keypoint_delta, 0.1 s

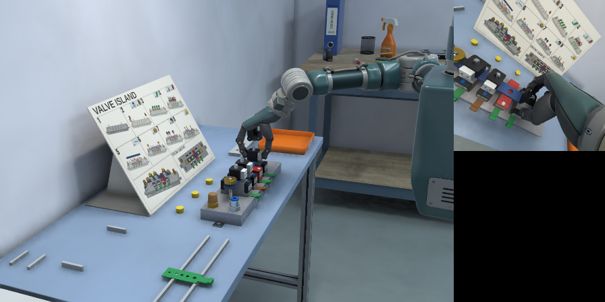R 72 465 1259, -1 100 0, -93 -1 36, 37, tips 15 20 124, 24 73 125, 6 73 125, -10 40 65, -22 39 59. Base. Camera 556, 0 34 94, 100 1 0

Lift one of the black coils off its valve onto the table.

R500500500486499506515500494t501511498i499495499m500495499r500500497l501500497 B500500500
